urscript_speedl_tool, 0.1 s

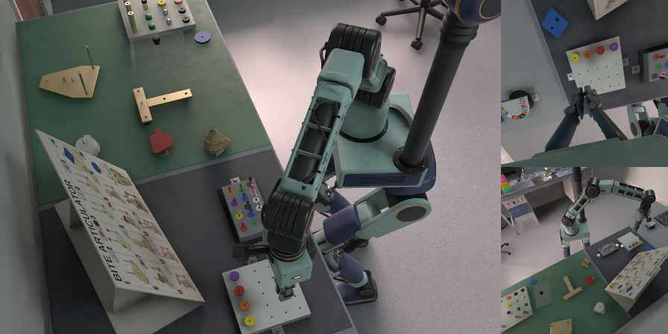R 53 1024 453, 0 100 -1, -31 1 95, 5. Base. Camera 1138, -1 80 60, 100 1 0

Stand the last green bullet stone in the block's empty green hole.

speedl(in_tool([-0.010, 0.204, -0.021, 0.00, 0.00, 0.00]), a=5)
rq_move(255)
set_base([0.000, 0.000, 0.00])
